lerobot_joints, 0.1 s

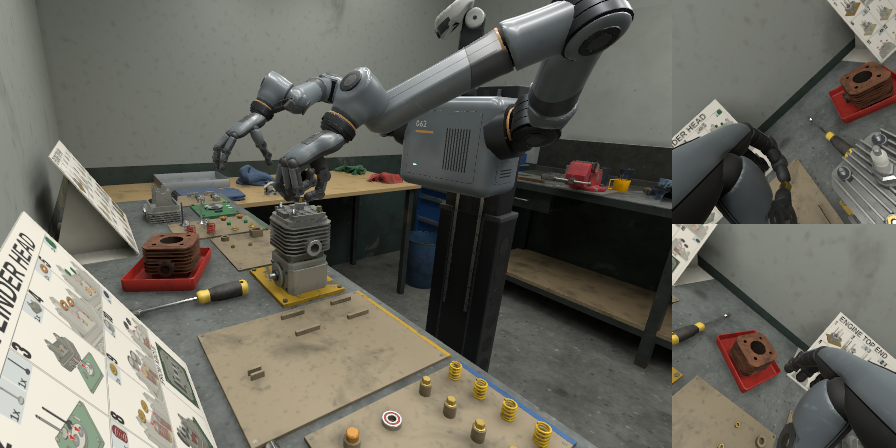R joints 91 109 -89 133 74 -57 57, 526 -330 232, -2 0 -100, 99 -10 -2, 96, tips 17 -21 118, 30 113 120, 6 114 121, -19 114 117. L joints 119 58 -115 116 73 -44 77, 600 39 214, 0 0 -100, -97 25 0, 0, tips 17 -34 107, 25 -55 109, 6 -45 64, -14 -43 56. Torso joints 669. Base. Camera 977 583 379, -62 -73 -29, -77 64 4
{"right_j1.pos": 90.8, "right_j2.pos": 109.1, "right_j3.pos": -89.4, "right_j4.pos": 133.1, "right_j5.pos": 74.1, "right_j6.pos": -57.1, "right_j7.pos": 57.3, "right_grip.pos": 100, "right_thumb_x.pos": 17.1, "right_thumb_y.pos": -20.6, "right_thumb_z.pos": 117.8, "right_index_x.pos": 29.8, "right_index_y.pos": 113.0, "right_index_z.pos": 119.7, "right_middle_x.pos": 5.6, "right_middle_y.pos": 114.5, "right_middle_z.pos": 120.6, "right_ring_x.pos": -18.7, "right_ring_y.pos": 114.2, "right_ring_z.pos": 116.8, "left_j1.pos": 119.0, "left_j2.pos": 58.3, "left_j3.pos": -114.6, "left_j4.pos": 115.6, "left_j5.pos": 73.2, "left_j6.pos": -44.1, "left_j7.pos": 77.1, "left_grip.pos": 0, "left_thumb_x.pos": 17.3, "left_thumb_y.pos": -33.7, "left_thumb_z.pos": 107.0, "left_index_x.pos": 24.6, "left_index_y.pos": -54.9, "left_index_z.pos": 108.9, "left_middle_x.pos": 5.6, "left_middle_y.pos": -44.9, "left_middle_z.pos": 63.5, "left_ring_x.pos": -13.5, "left_ring_y.pos": -42.6, "left_ring_z.pos": 56.4, "t1.pos": 668.9, "forward.pos": 0.0, "left.pos": 0.0, "turn_left.pos": 0.0}

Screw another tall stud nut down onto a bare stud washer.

{"right_j1.pos": 90.8, "right_j2.pos": 109.0, "right_j3.pos": -89.4, "right_j4.pos": 133.0, "right_j5.pos": 74.2, "right_j6.pos": -57.2, "right_j7.pos": 57.3, "right_grip.pos": 100, "right_thumb_x.pos": 17.0, "right_thumb_y.pos": -20.4, "right_thumb_z.pos": 117.9, "right_index_x.pos": 30.0, "right_index_y.pos": 112.9, "right_index_z.pos": 119.7, "right_middle_x.pos": 5.6, "right_middle_y.pos": 114.7, "right_middle_z.pos": 120.8, "right_ring_x.pos": -18.4, "right_ring_y.pos": 114.4, "right_ring_z.pos": 116.7, "left_j1.pos": 119.2, "left_j2.pos": 53.5, "left_j3.pos": -113.2, "left_j4.pos": 115.2, "left_j5.pos": 72.7, "left_j6.pos": -44.2, "left_j7.pos": 80.5, "left_grip.pos": 0, "left_thumb_x.pos": 18.3, "left_thumb_y.pos": -38.2, "left_thumb_z.pos": 105.3, "left_index_x.pos": 24.7, "left_index_y.pos": -50.5, "left_index_z.pos": 106.7, "left_middle_x.pos": 5.6, "left_middle_y.pos": -44.9, "left_middle_z.pos": 63.5, "left_ring_x.pos": -13.4, "left_ring_y.pos": -42.6, "left_ring_z.pos": 56.3, "t1.pos": 668.5, "forward.pos": 0.0, "left.pos": 0.0, "turn_left.pos": 0.0}
